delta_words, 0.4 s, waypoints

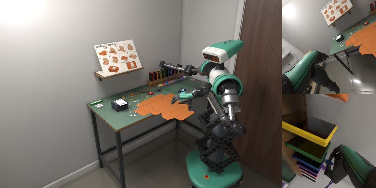R 283 735 2358, 74 38 56, -62 6 78, 2, tips 18 35 106, 18 59 108, 7 45 62, -11 43 56, -22 42 51. L 245 640 1182, -23 96 15, 82 27 -51, 96, tips 15 12 123, 21 -106 124, 4 -106 125, -13 -107 122, -28 -104 102. Base. Camera 1763, -2 42 91, 100 4 0

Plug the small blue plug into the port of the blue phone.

R right 1 down 3 away 1 tipaway 1 tipleft 1 close 2t502516491i503485490m500500500r500500500l500500500 L right 0 B500500500
